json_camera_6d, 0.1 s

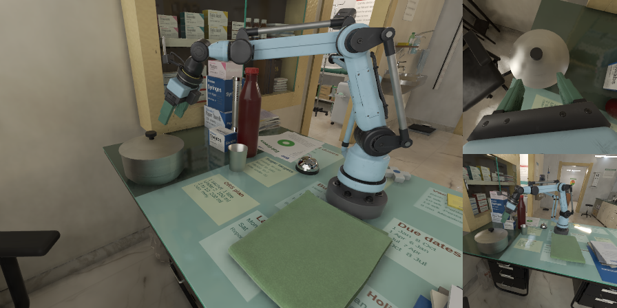R -179 -116 687, -49 67 56, 40 -40 83, 66. Camera 428, 3 -89 -45
{"arm": {"position": [-0.179, -0.116, 0.687], "rotation": [-0.775, -0.628, 0.066, 0.395, -0.401, 0.827], "gripper": 0.066}}

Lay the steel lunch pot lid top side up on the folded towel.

{"arm": {"position": [-0.220, -0.108, 0.708], "rotation": [-0.734, -0.679, 0.016, 0.387, -0.399, 0.831], "gripper": 0.066}}
